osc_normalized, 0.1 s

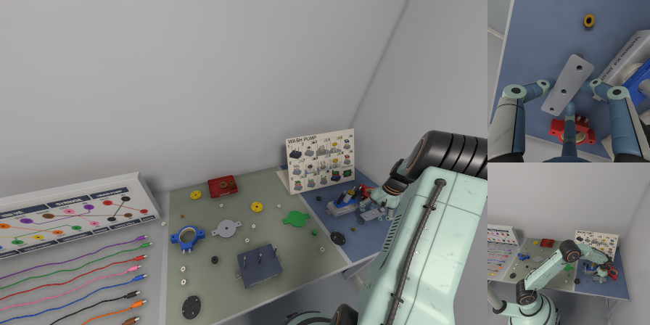R 269 -502 54, 0 1 -100, 100 -1 0, 41, tips 0 -32 147, 22 15 145, -22 15 145. Base. Camera 52 183 700, 73 -24 -64, -32 -95 0

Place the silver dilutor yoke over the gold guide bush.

[0.017, 0.013, 0.132, 0.000, 0.000, 0.000, 0.63, 0.000, 0.000, 0.000, 0.000, 0.000, 0.000, 0.000, 0.000, 0.000, 0.000, 0.000, 0.000]
